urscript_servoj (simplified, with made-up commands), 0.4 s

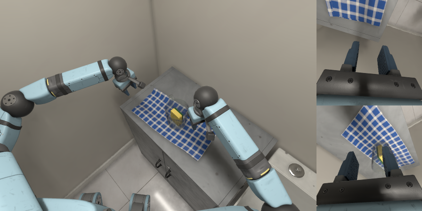R joints 86 84 -65 117 100 -109 15, 432 -505 1155, 0 -1 -100, -33 94 0, 50. L joints 104 -11 -98 56 104 -84 -64, 643 -183 1112, 8 -7 -99, -76 64 -11, 40. Torso joints 273. Camera 78 -403 1839, 54 9 -84, 4 -100 -8
right: servoj([1.5096, 1.4710, -1.1345, 2.0449, 1.7397, -1.9105, 0.2631])
right: rq_move(120)
left: servoj([1.8120, -0.1917, -1.7062, 0.9745, 1.8209, -1.4608, -1.1161])
left: rq_move(146)
set_torso([0.273])

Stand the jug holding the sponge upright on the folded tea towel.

halt
